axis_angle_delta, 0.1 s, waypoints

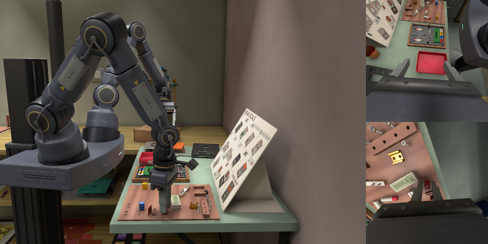R 429 -221 23, 0 0 -100, -12 -99 0, 23. L 296 316 159, 14 -69 -71, -98 -20 0, 90. Base. Camera 616 -1023 443, -16 97 -19, 99 17 1

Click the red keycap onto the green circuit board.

right position: 0.0 -0.1 0.1; gripper: 0.0
left position: 0.0 0.0 0.0; rotation: 0.60 0.71 0.37 0.5
base: 0.0 0.0 0.0
